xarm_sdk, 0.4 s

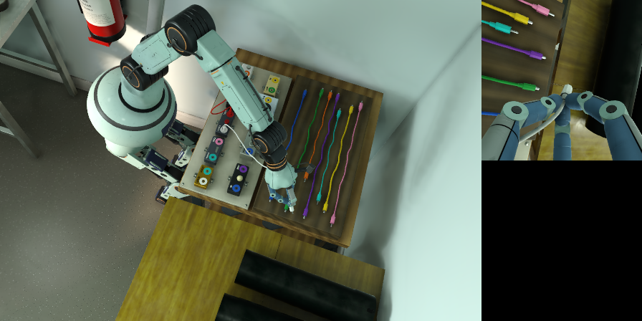R 542 -265 947, 44 -28 -85, -26 -95 17, 0, tips 0 -7 146, 10 7 146, -3 3 145. Base. Camera 456 -778 2196, -7 43 -90, 95 31 8
arm.set_servo_cartesian([542.4, -265.4, 946.8, 168.8, -29.6, -10.0])
arm.set_gripper_position(0)
arm.move_thumb(0.0, -7.4, 146.4)
arm.move_index(9.9, 7.4, 146.3)
arm.move_middle(-3.1, 2.9, 144.6)
base.move(0.0, 0.0, 0.0)

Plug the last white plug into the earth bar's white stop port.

arm.set_servo_cartesian([427.9, -254.5, 962.6, 185.8, -15.6, -30.8])
arm.move_thumb(0.0, -2.3, 143.4)
arm.move_index(3.9, 2.4, 142.4)
arm.move_middle(-0.1, -0.2, 142.6)
base.move(-0.1, 0.0, 0.0)
